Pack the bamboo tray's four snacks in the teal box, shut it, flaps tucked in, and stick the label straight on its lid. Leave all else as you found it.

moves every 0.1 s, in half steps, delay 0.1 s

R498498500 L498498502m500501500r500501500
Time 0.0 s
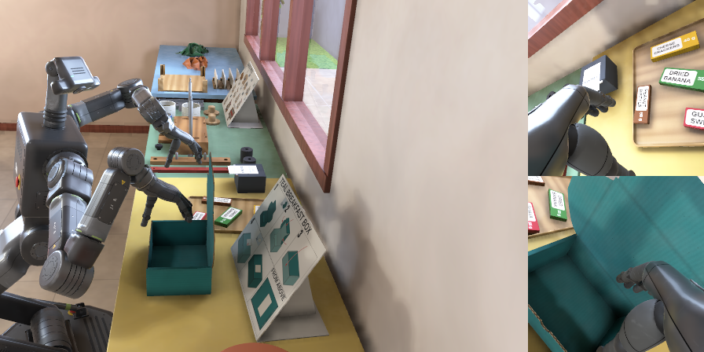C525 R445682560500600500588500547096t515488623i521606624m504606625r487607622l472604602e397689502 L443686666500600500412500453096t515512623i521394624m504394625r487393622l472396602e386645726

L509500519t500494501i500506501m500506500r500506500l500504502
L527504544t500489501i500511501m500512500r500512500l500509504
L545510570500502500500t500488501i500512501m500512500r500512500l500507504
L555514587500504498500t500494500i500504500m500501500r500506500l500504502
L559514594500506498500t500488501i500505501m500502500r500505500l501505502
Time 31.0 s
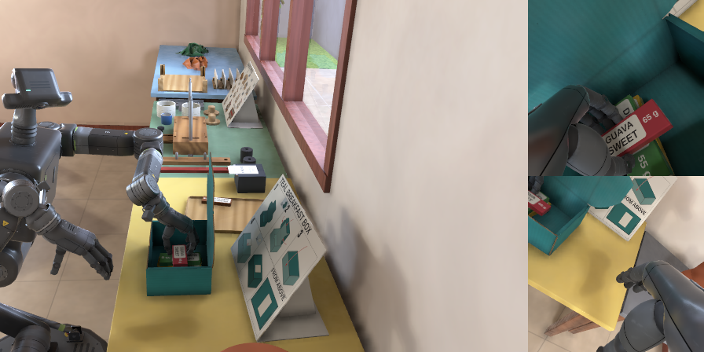C525 R408682497500600500599500514096t515488623i521606624m504606625r487607622l472604602e343689459 L453718576500600500401500486041t515483624i521428626m504427625r488428622l472431610e416665652

Lt500506500i500490500m500493500r500492500l500489500
Lt500504500i500490500l500488500
Lt500502500i500491500m500495500
Lt500499500i500495499m500497500
L499484508500506500500m499497500
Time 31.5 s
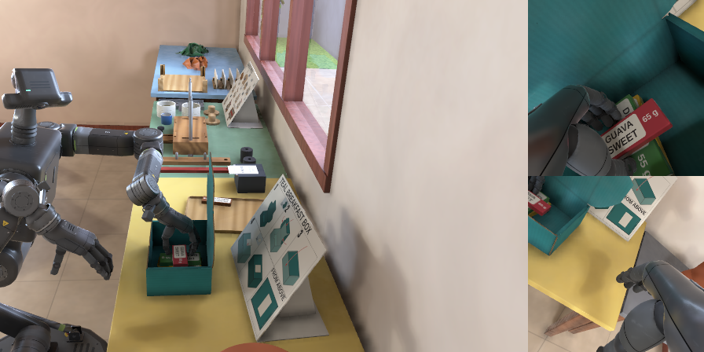C525 R408682497500600500599500514096t515488623i521606624m504606625r487607622l472604602e343689459 L453718576500600500401500486054t515488624i521417626m504420625r488420622l472417610e416665652

L497458521502514500500i499500500
L494432541504524499500i500503500m500499500
L487424565504532501500i500504501m500501500
L484430579504538501500
L481440586505540503500e471468601
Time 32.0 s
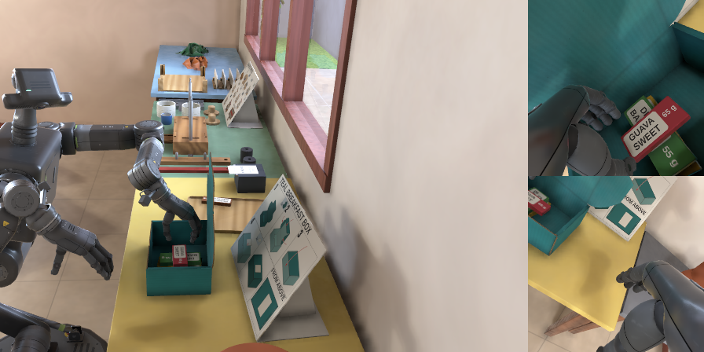C525 R408682497500600500599500514096t515488623i521606624m504606625r487607622l472604602e343689459 L452706585500600503400500503053t515487624i521419625m504419625r488419622l472417610e413658667

L480450584507540505500i500501500m500501500e466472596
L482458580507540505500e463482589
L481464578505542505500e460490583
L483468575503542506500
L484472579503542506500
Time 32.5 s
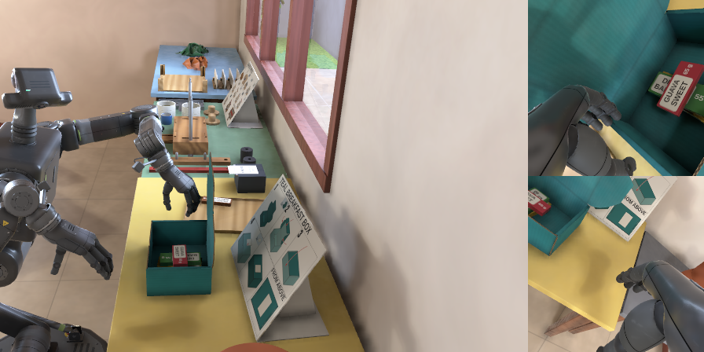C525 R408682497500600500599500514096t515488623i521606624m504606625r487607622l472604602e343689459 L448695605498600508407496538052t515487624i521420626m504420625r488419622l472417610e403654690

L484476579503540504500
L486480581502540502500
L488484583502542502500
L495490586500542500500
L503498587500542500500
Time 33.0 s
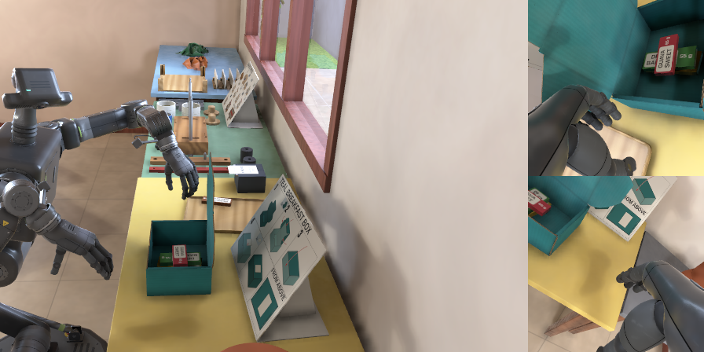C525 R408682497500600500599500514096t515488623i521606624m504606625r487607622l472604602e343689459 L444690625500599510426493567052t515487624i521420626m504420625r488419622l472417610e391658706

L511506587500542498500
L521512586499542496500
L531520582497540494500e469522525
L540526579497540492500
L548530578499540490500
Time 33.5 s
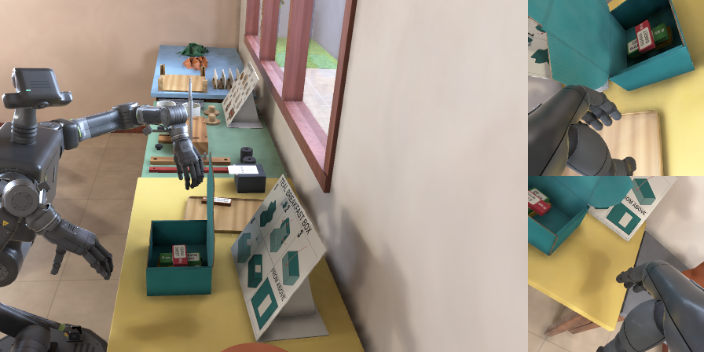C525 R408682497500600500599500514096t515488623i521606624m504606625r487607622l472604602e343689459 L449693645506600508453496588052t515487624i521420626m504420625r488419622l472417610e382664714

L556534575499540490500
L563538571498542488500
L569542569498542488500
L577546569500540486500
L581546567500536488500
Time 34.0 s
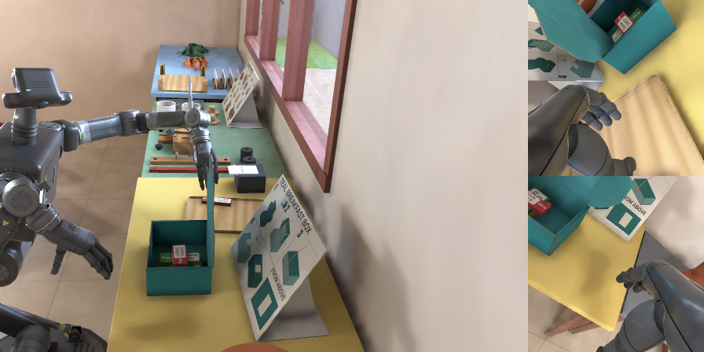C525 R408682497500600500599500514096t515488623i521606624m504606625r487607622l472604602e343689459 L465702663516599502486501599052t515487624i521420626m504420625r488419622l472417610e388671709

L576546561500532490500
L566544551503528493500
L546532536503520495500
L523514517
hold
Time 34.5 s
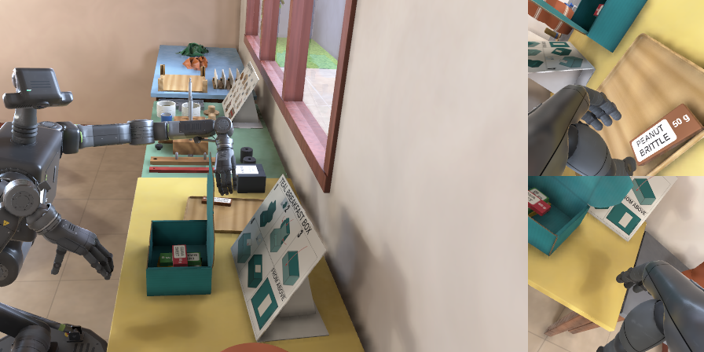C525 R409682497500600500599500514096t515488623i521606624m504606625r487607622l472604602e343689459 L481713674521598497509501600052t515487624i521420626m504420625r488419622l472417610e401671693

L498498502502500498500
hold
hold
L500524502
L500550502
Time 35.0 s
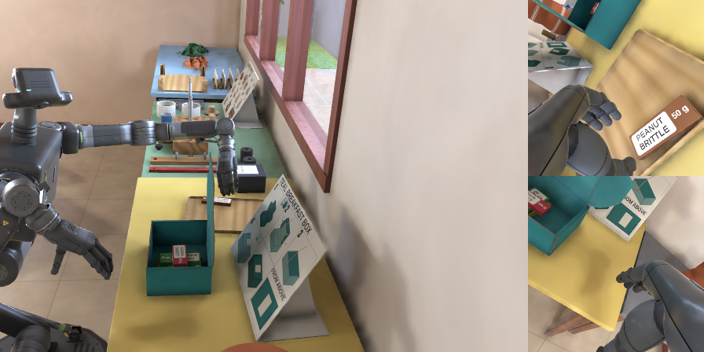C525 R408682497500600500599500514096t515488623i521606624m504606625r487607622l472604602e343689459 L481713675522597498509500600052t515487624i521420626m504420625r488419622l472417610e401672693

L500558500
L500542500
L497522496
L495510493e497502507
L497512494
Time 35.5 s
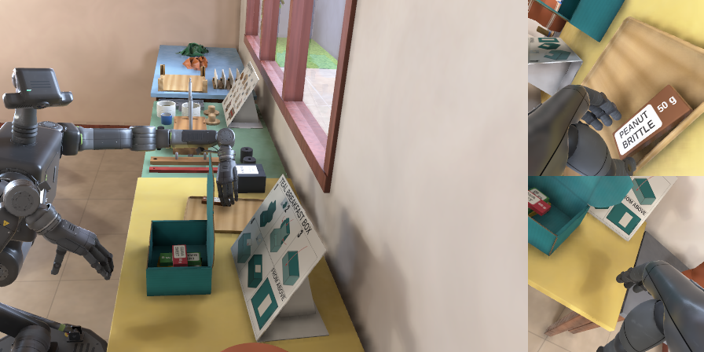C525 R408682497500600500599500514096t515488623i521606624m504606625r487607622l472604602e343689459 L482723674523597498509500600053t515488624i521420626m504420625r488419622l472417610e401676693

L498516498
L498518500t501497500
Lt501496500
Lt502495500
Lt502494501
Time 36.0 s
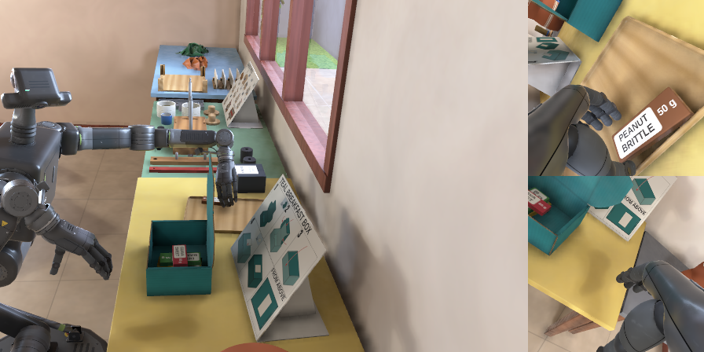C525 R408682497500600500599500514096t515488623i521606624m504606625r487607622l472604602e343689459 L481723674523597499509499600055t514490624i521420626m504420625r488419622l472417610e401676693

Lt503494501
Lt502493500i500506500m500506500r500506500l500504500
Lt501488500i500512500m500511500r500511500l500510500
Lt501488500i500513500m500512500r500512500l500510500
Lt501487500i500506500r500507500l501510500
Li500505500m500505500r500505500l501504500
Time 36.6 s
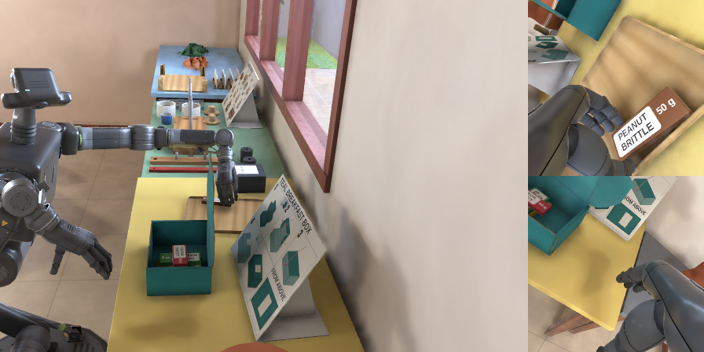C525 R408682497500600500599500514096t515488623i521606624m504606625r487607622l472604602e343689459 L481723674523597500509498600040t513487625i521432626m504432625r488432622l472429610e401676693

Lt502487500m500503500r500503500l500504500
Lt502485500
Lt502484499r500501500
Lt502487498i500506498m500502499r500506500l500507499
Lt503479496i499511497m500504499
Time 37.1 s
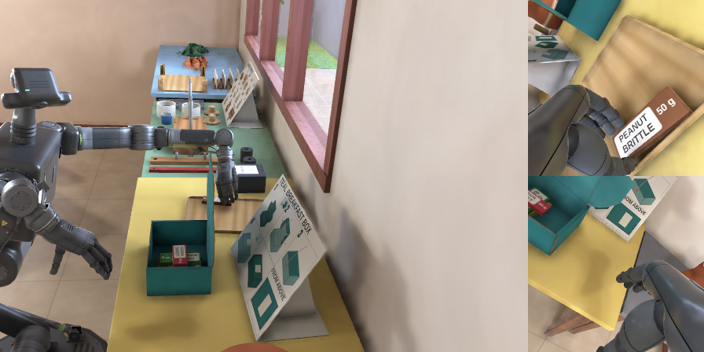C525 R408682497500600500599500514096t515488623i521606624m504606625r487607622l472604602e343689459 L481723674523597500508498600036t513486625i521434626m504436625r488436622l472434609e401676694

Lt504473494i499514496m500505498r500505500
Li499512496
L491510493t504478496i500512497r500503500l500502500
L476496489496500503500t503485498i500509498m501502500
L454480479t504489499i500507499m501501501
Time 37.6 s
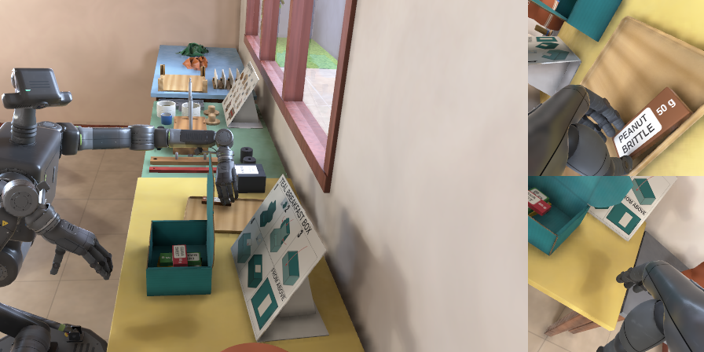C525 R408682497500600500599500514096t515488623i521606624m504606625r487607622l472604602e343689459 L480723673523597499509499600026t511479624i521437626m504439624r488443622l472440609e399677696

L432462466496498501500
L420448449494498499500t502493499i500502499m500499500r500499500
L419440435492496499500t500497501i500494501m500497501r500493500l500493500e444490557
L426442424492496501500r500492500
L453460444
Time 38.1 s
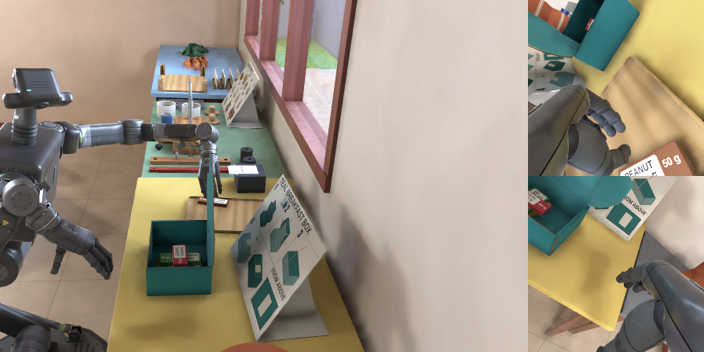C525 R408682497500600500599500514096t515488623i521606624m504606625r487607622l472604602e343689459 L463712660523597496506503600019t515471624i521438625m504437625r488437622l472435609e386676710

L480482473i500498500
hold
L498500502
hold
L498498500
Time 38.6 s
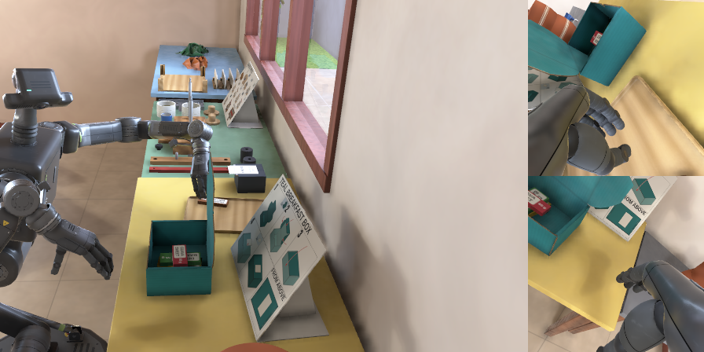C525 R408682497500600500599500514096t515488623i521606624m504606625r487607622l472604602e343689459 L461710656523597495506504600020t515470624i521436625m504436626r488435622l472434609e385676711

L503486510501502504500t500506500i500495500m500494500r500495500l500494500
L512468528503502510500t500511500i500489500m500489500r500490500l501489500
L524468553505504518500t500514500i500487500m500487500r500487500l501489500
L535488570506506523500l501492500
L538512575506508525500t500505500l500495500
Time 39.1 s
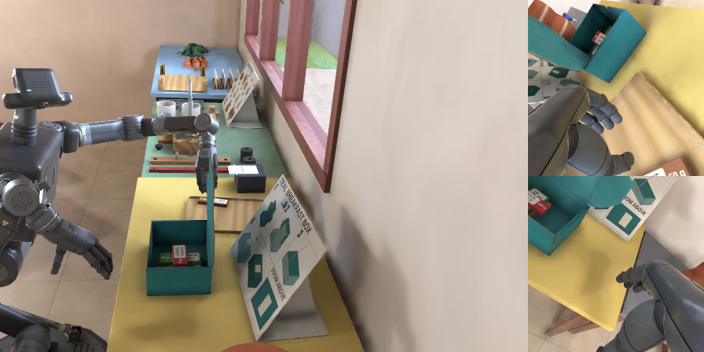C525 R408682497500600500599500514096t515488623i521606624m504606625r487607622l472604602e343689459 L465705665513599497508502600046t515484625i521423625m504423626r488422622l473421609e391672706

L529534558508508523500
L518544536507506517500
L507534517
hold
hold
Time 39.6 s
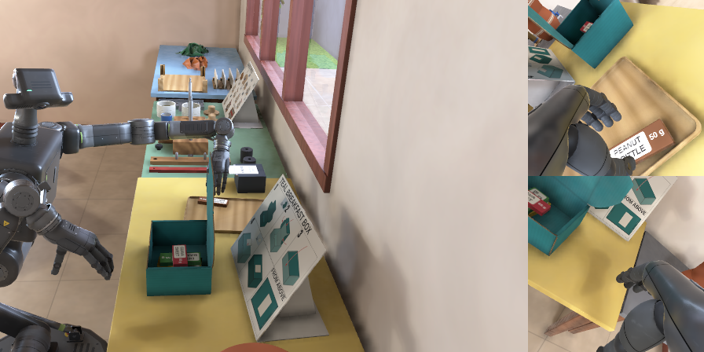C525 R408682497500600500599500514096t515488623i521606624m504606625r487607622l472604602e343689459 L469713674500600500512500599049t515485625i521421625m504422626r488421622l473419609e400671696

hold
L502502502500500498500t500499500l500501500
L520518499498502488500t500501500i500499500m500499500r500499500l500499500
L538536496497504480500
L538548496497506478500
